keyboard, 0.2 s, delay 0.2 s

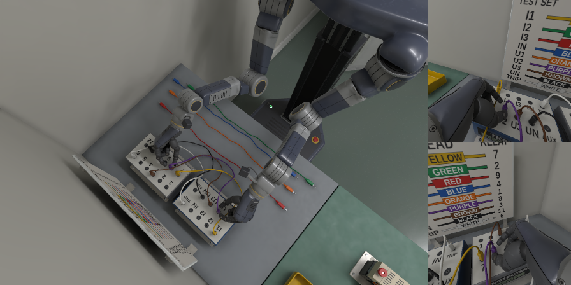R -208 965 271, 9 73 -68, -97 -8 -22, 9, tips 15 30 124, 15 64 125, 6 44 70, -10 40 64, -22 40 57. L -17 961 98, -69 72 4, 13 7 99, 8, tips 15 -30 125, 15 -63 125, 7 -44 70, -10 -40 62, -22 -39 57. Base. Camera 1082, -4 94 34, 100 5 0

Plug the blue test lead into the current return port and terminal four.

R> a1 r15 w15 i7 q2 j4 middle 0 0 1 L> d11 r16 w4 k3 e2 l7 thumb 0 -1 0 index 0 2 0 middle -1 1 1 ring 0 0 1 little 0 0 2
